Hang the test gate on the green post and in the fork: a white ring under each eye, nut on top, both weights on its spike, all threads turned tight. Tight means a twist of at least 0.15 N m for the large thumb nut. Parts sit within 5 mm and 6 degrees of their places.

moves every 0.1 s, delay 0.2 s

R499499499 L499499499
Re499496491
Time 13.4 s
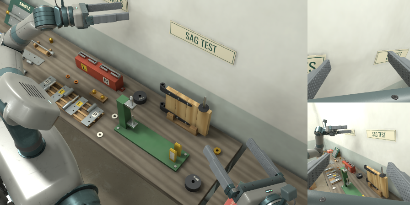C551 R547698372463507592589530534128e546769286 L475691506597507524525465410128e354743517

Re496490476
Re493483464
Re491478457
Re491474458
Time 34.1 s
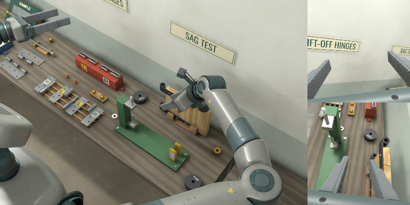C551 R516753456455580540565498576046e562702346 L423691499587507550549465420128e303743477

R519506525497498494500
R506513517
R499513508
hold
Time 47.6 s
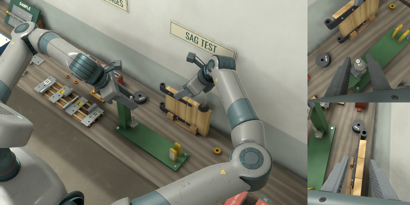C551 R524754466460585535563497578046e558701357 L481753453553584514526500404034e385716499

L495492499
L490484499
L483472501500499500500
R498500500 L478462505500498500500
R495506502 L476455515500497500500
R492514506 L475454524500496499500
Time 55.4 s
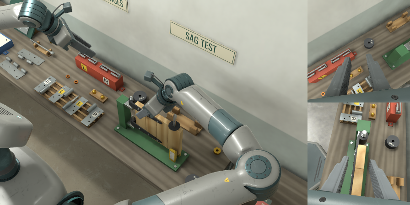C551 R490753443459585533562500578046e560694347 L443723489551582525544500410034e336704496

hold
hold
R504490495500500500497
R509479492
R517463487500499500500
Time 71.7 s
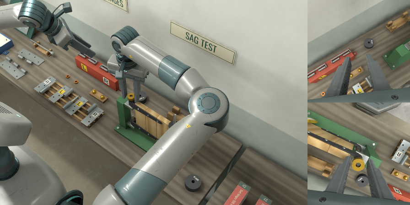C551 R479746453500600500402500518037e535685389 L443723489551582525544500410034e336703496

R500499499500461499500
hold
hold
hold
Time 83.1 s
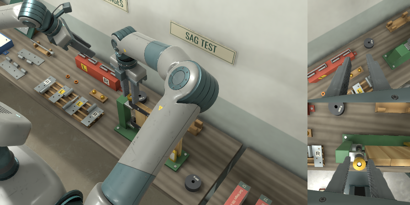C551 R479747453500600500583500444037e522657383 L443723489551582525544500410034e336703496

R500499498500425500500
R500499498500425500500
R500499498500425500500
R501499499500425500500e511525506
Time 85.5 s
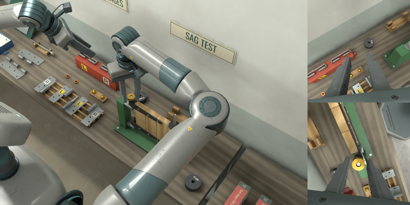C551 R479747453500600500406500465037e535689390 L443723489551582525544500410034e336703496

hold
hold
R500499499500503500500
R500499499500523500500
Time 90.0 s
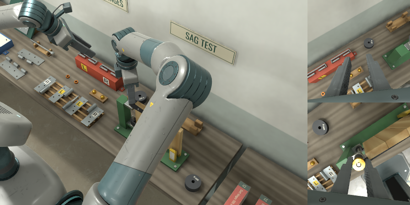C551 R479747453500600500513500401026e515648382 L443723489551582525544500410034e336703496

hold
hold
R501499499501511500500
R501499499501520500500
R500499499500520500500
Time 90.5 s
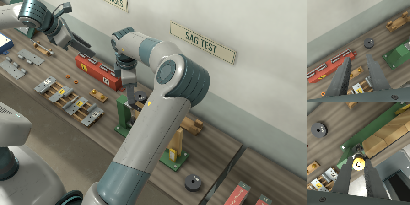C551 R479747453500600500509500400026e515648382 L443723489551582525544500410034e336703496

hold
R500499499
hold
hold
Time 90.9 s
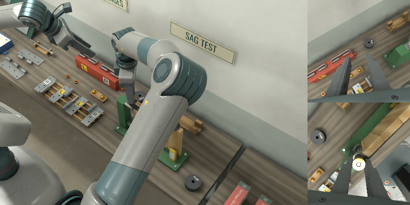C551 R479747453500600500493500400026e513646382 L443723489551582525544500410034e336703496

R500499499501501500518
hold
hold
R500499498500501500500
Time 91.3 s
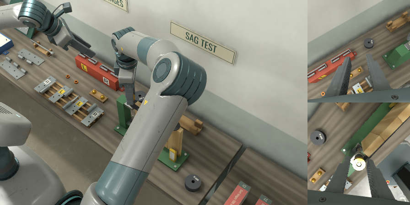C551 R479747453500600500492500400044e513646382 L443723489551582525544500410034e336703496

hold
hold
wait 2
R501490497500499500534 L507505499500500499540
R504480495500497499500 L515513501500501499540
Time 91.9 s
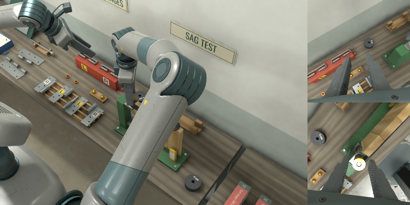C551 R479747453500600500491500400044e513646382 L443723489551582525544500410034e336703496

R510468489501492498500 L526524503501503500540
R517462482502487496500 L536533505501504500514
R523466476502483495500 L543541505501505500500
R527474473502480494500 L548544506500506499500
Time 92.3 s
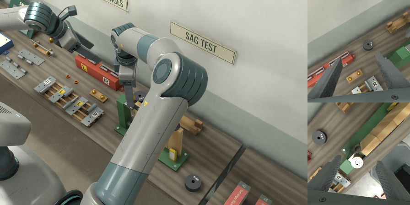C551 R481739450502600501498501400078e514643377 L449729490552582524542500409078e340707498

R529482471502478494500 L549546506500506499500
R529487471502477494500 L550547508501506499500
R529489471502477494500 L549547507501506499500
R528491471502478493500 L549548506501506499500
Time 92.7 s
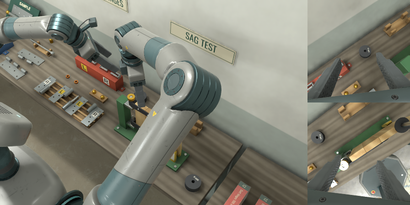C551 R490732442508600504522503402078e520639365 L465744492554582520536499407078e351715500

R528492471503478493500 L545551506501505499500
R527495472503478494500e522502465 L540554505501504499500
R527498473503477494500 L530556504501503499500
R526500474503477494500 L522555502
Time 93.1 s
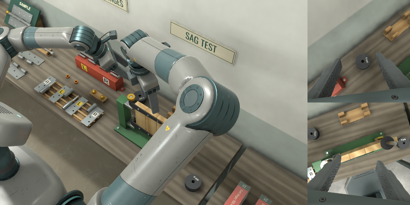C551 R499730433513599510545503411078e527639353 L480760494555581518531500405078e362725500

R524503475504478495500 L512546501500502499500
R521504477504480496500 L506534500
R517505481503484497500 L502520500
R512504486502488497500
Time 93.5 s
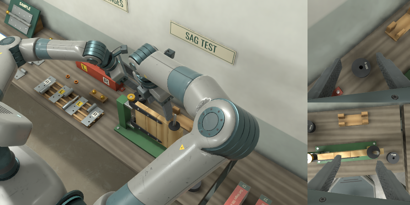C551 R507730425516597518566503425078e535642341 L486776495556581516528500404078e365734499

R507502492
R503501496
R501500498500499500500
hold
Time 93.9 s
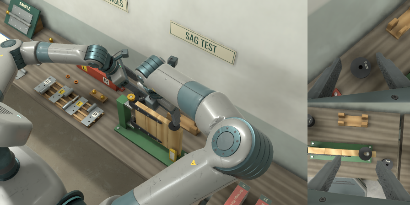C551 R510731422516596521574503432078e539645335 L486779495557581516528500404078e365735499

hold
hold
L499507499
R499499499 L499515499
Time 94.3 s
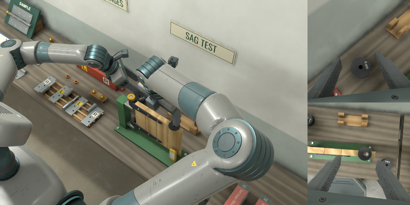C551 R510732422516596521574503433078e539645335 L486779495557581516528500404078e365735499

L499527499
L500534499
L500534499
L500530499
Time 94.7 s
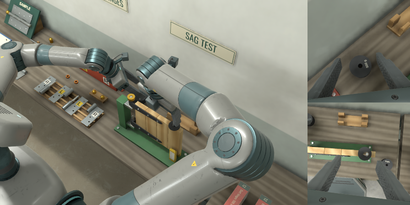C551 R510732422516596521574503432078e539645335 L486786495557581516528499404078e364739498

L499523499
L499517498
L499510498
L500505499
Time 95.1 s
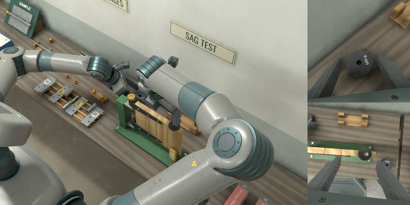C551 R510732422516596521574503432078e539645335 L486795495557581516528499404078e364744497

hold
hold
hold
L499499499501500500460
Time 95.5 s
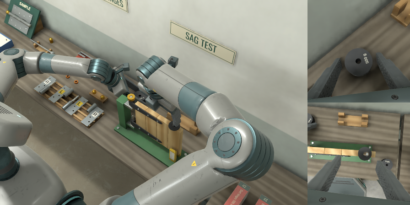C551 R510732422516596521574503432078e539645335 L486796495557581516528500404078e364745497

L499499499501500500460
L499499499500500500460
L500499499500500500490
L500499499500500500490
L500499499500500500490
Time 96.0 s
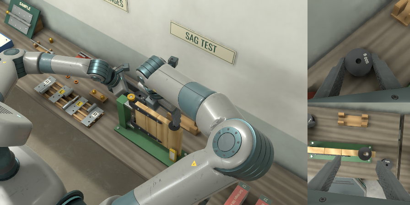C551 R510732422516596521574503432078e539645335 L486796495557581517528500404056e364745497

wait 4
R502503496501497500500 L500489499
R506507493502493499500 L500477499
R511513488504488499500 L501458497500500500500
R514517484505483498500 L502443494
R517521481506480498500e527530466 L506433486500501500500
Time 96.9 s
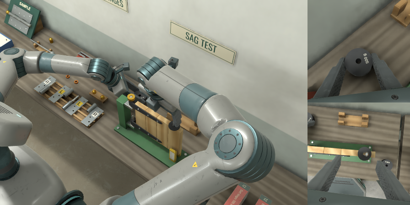C551 R511733421515596523576503436078e541647332 L486793495556581516528500404056e364742497

R518523479506478498500e527534461 L510432477500503500500
R519525479507478498500 L514436467500504500500
R518526479507477498500 L518441459501505500500
R518525479507477498500 L521445454501506499500
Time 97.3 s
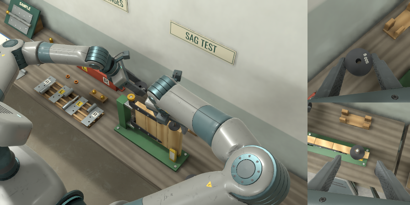C551 R516740415511594532589505454078e550657319 L488774491556581515527500404056e369731500

R518525479507477497500 L522447451500506499500
R518525479507478497500 L522447450500507499500
R517525479507478497500e515556453 L522448450500507500500
R517525478506478498500e511556453 L522448450500507500500
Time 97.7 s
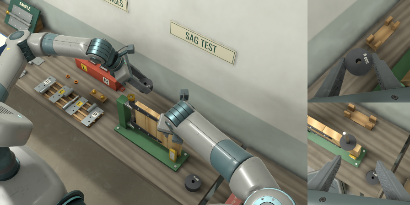C551 R522748409504591541598505479078e556673304 L494757476557581512521500402056e381722499

R518527478506477498500 L522449450500506499500
R518532478506477498500 L522449450500506499500
R517539479507478498500e499554459 L521449450500506499500
R514546482506481498500 L522450449500507499500
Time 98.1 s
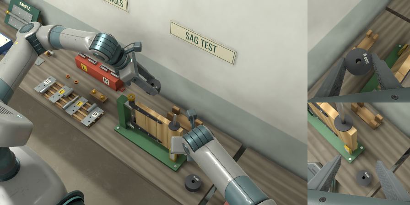C551 R528757402495588547600503504078e559690288 L502741460558581508513500401056e395711496

R511550485505485498500 L523453447500507499500
R506544490 L524463443500507499500
R503534495501495499500 L525474441500507499500
R500520498 L524489443500506499500
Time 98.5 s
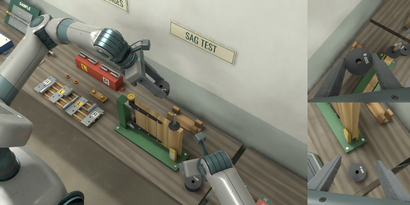C551 R533772396487585551597501524078e558704279 L509726444558581504506500400056e410700490

R499510499 L521501450500505500500
L514512465
L507516479
L502513491500501499500
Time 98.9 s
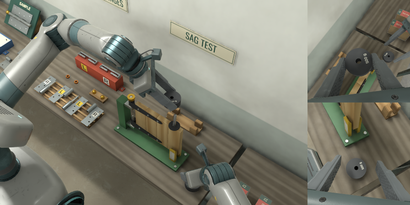C551 R534779395486585551596500527078e558706279 L517723426558581500500500400056e422697482

hold
hold
hold
hold
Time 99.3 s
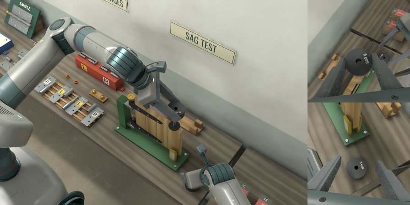C551 R534779395486585551596500527078e558706279 L518727422559581499499500400056e424699482

hold
hold
R497498501 L497497501
hold
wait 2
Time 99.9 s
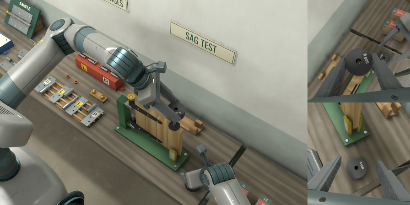C551 R534779395486585551596500527078e558706279 L518727422559581499498500400056e424699482

hold
L498502499
L497507499
L497513499
L497516500
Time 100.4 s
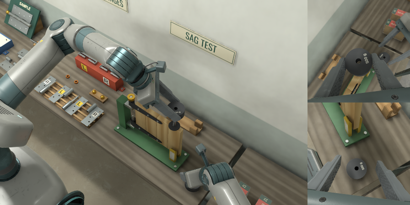C551 R533779396486585551596500527078e558705279 L518727423559581499498500400056e424699482

L498521500
L498526500
L498527500
L498526500
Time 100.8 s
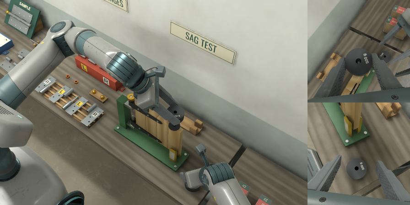C551 R533779396486585551596500527078e558705279 L518733423559581499499500400056e423703483

L498521499
L498515499
hold
L498503500
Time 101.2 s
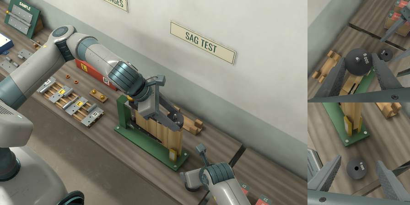C551 R533779396486585551596500527078e558705279 L518742423559581499498500400056e423709484

L498499500
hold
hold
L498499500500500500521
hold
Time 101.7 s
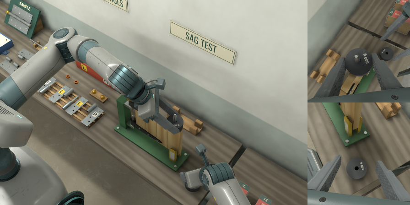C551 R533779396486585551596500527078e558705279 L518744423559581499498500400056e423710484

hold
hold
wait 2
L495490500
R499500500 L490481500
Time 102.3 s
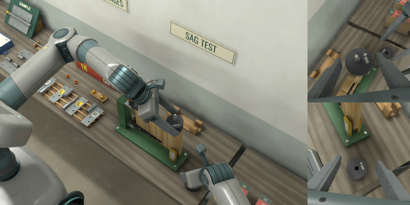C551 R533779396486585551596500527078e558705279 L518744423559581499498500400077e423710484

R498506500 L482467503
R498515499 L472460506500499500500
R498527499 L459464513500498500500
R499535499e503517507 L449475520500497500500
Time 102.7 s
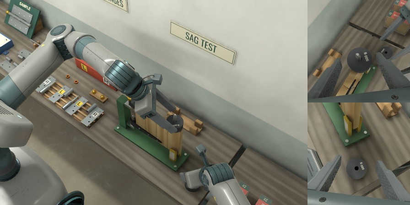C551 R533781396486585551596500527078e558706280 L514736424559581500499500400077e420705485

R498535500 L444489526500497500500
R499530500 L446499528499497501500
R499522500 L455503524
R499517499 L466505517500498501500
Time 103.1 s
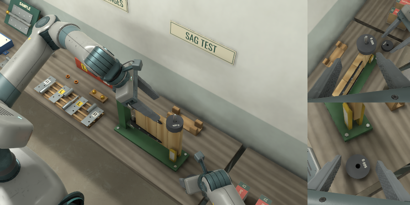C551 R533792396486585551596500527078e559711281 L498731431559581501502500400077e406702492

R499511499 L480503509
L490502504
hold
hold
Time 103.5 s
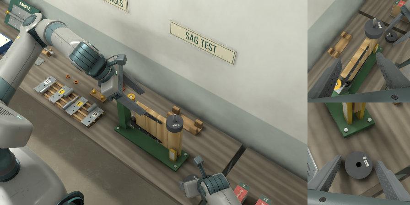C551 R533796395486585551596500527078e560712282 L490732436559581502504500400077e398704495

hold
L498499500
R498498500500500499460
R498499500500500499460
R498499500500500500460
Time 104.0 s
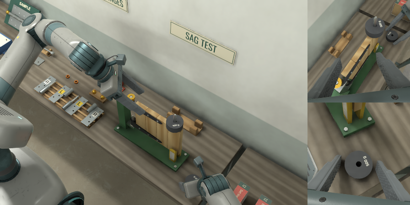C551 R533797395486585551596500527070e560712282 L489732436558581502504500400077e397704495

R499499500500500500490
R499499500500500500490
R499499500501500500490
hold
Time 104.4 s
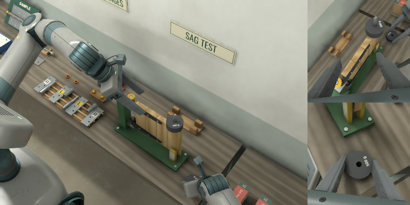C551 R533797395486585551596500527056e560712282 L490732436558581502504500400077e397704495

hold
R499499500500500500500
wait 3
R499489500 L502496508
R499478500 L505494518
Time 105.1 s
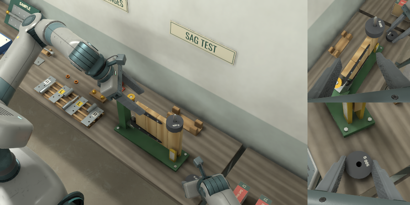C551 R533797395486585551596500527056e560712282 L490732436558581502504500400077e397704495

R498459501 L511489532
R496445502500501500500 L515486543500500501500
R495433504500504500500e498481495 L518484550
R494428506501506500500e498477500 L518484551
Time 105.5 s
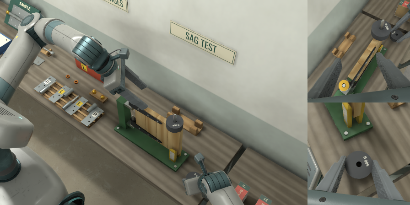C551 R533787396486585551596500527056e559710280 L493730444558582502504500400077e395704496

R493427510501509500500 L516486543
R491428513501512499500 L511490532
R489429516500514499500 L506493519
R488428517501515500500e501462526
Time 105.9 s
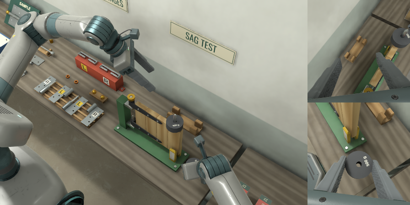C551 R532765398491585552598500518056e559703281 L499726458557582502503500400077e393703497

R488429518501515500500
R488429517501515500500
R487430518501516500500
R486432520501516500500e492450535
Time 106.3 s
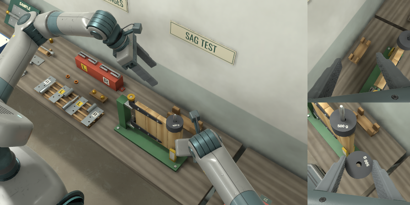C551 R529743404499585553600500502056e559690289 L500725461557582502504500400077e393703497

R480442529501517500500e489445547
R474456538501517500500e486444558
R470477542500515500500
R472495540501513499500
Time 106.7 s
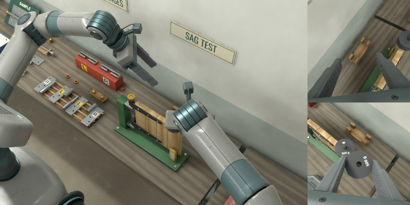C551 R524724413509585552599500483056e557674303 L500725461557582502504500400077e393703496

R479509528
R488515516501505500500
R494512506
R497507501
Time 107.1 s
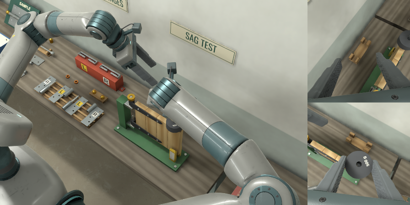C551 R517725424516585551596499472056e554665319 L500725461557582502504500400077e393703496

hold
hold
hold
hold
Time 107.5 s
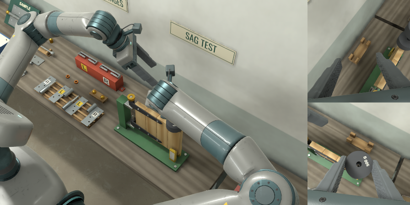C551 R517727424516585551596500471056e554666320 L500725461557582502504500400077e393703496

R499502499
R500506499
R500511499501500499500
R500514499e503506503
R499517499e503507504
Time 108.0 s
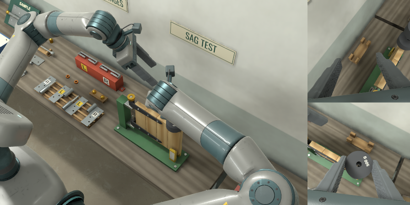C551 R517729424516585551596500471056e555667321 L500725461557582502504500400077e393703496

R498519499e504508505
R498517499e504509505
R498513499e503508505
R499507499e502505503
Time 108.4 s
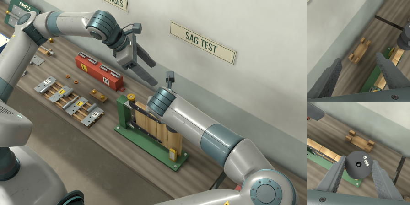C551 R517735424516584552596499471056e556669322 L500725461557582502504500400077e393703496

R499503499e501503502
Re501501501
hold
hold
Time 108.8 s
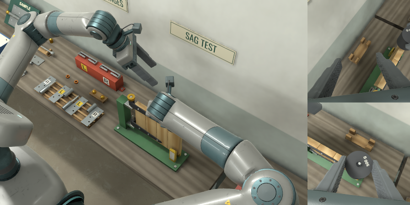C551 R517738424516584552596499471056e556670322 L500725461557582502504500400077e393703496

hold
R498499499500500500522
hold
hold
hold
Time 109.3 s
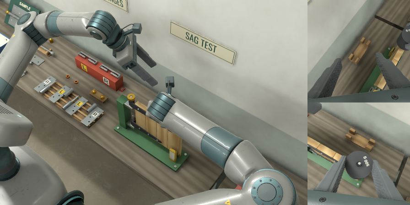C551 R517738424516584552596500471076e557670322 L500725461557582502504500400077e393703496

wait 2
R499499500
R499498499
R498491497
R498483495
